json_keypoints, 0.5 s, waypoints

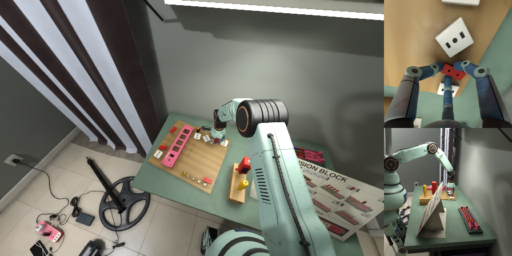R 552 220 24, 1 0 -100, 91 -42 1, 25, tips 0 -19 146, 19 11 147, -18 10 146. Base. Camera 40 231 803, 58 17 -79, 29 -96 0
{"arm": {"points": [550.8, 220.2, 143.8, 531.8, 229.6, 23.6, 572.2, 210.9, 24.0], "thumb": [0.0, -19.0, 146.4], "index": [18.8, 10.7, 146.6], "middle": [-17.6, 10.1, 146.3]}, "base": [0.0, 0.0, 0.000]}

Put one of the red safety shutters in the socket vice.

{"arm": {"points": [554.9, 171.9, 196.0, 542.5, 178.9, 75.8, 570.2, 165.8, 76.1], "thumb": [0.0, -15.7, 145.3], "index": [13.1, 8.0, 144.3], "middle": [-12.2, 7.4, 144.3]}}
